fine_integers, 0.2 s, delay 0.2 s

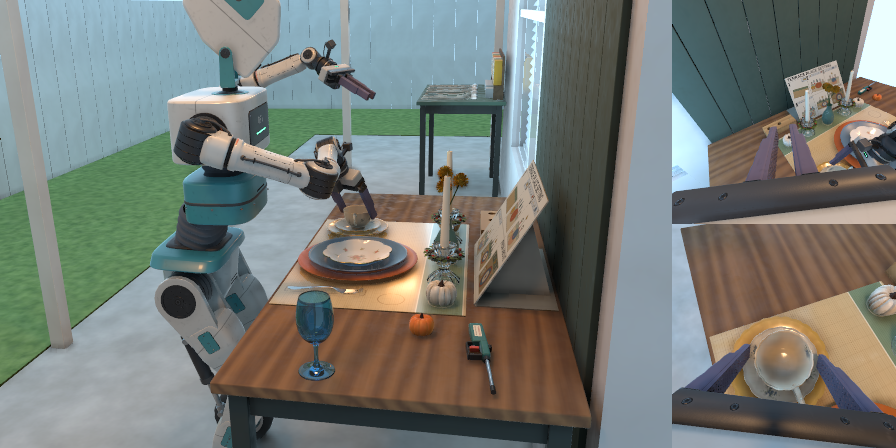R 383 241 70, 28 43 -86, 84 -54 0, 112. L 406 411 411, 79 -44 -43, -49 -87 0, 20. Base. Camera 611 -1765 679, -14 94 -31, 99 14 -3
38336,24103,6989,-24649,-13459,-6761,11212,40557,41148,41072,23698,-6158,15010,2012,0,0,0

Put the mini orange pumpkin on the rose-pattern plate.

37031,21894,11188,-24648,-13455,-6769,11212,40554,41151,41075,23699,-6157,15010,2012,0,-1,-2
